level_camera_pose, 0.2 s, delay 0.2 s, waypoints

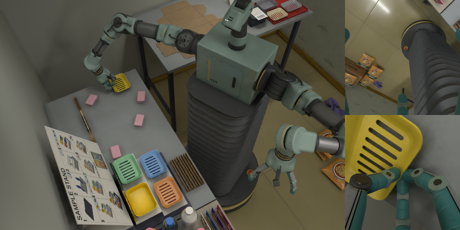R -417 1403 1216, 25 96 13, -85 28 -44, 0, tips 0 -11 147, 6 4 146, -5 4 146. L 314 1040 476, 1 100 0, -99 1 -16, 142, tips 0 82 147, 71 -41 147, -71 -41 147. Base. Camera 1419, -3 82 58, 100 4 0
R396851554525596513415528456000t500500500i500500500m500500500 L579760369501600500401501484142t500500500i500500500m500500500 B500500500

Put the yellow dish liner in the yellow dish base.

R403838544520596519430528434007t500517490i481489486m519488485 L579760369500600500401500484142
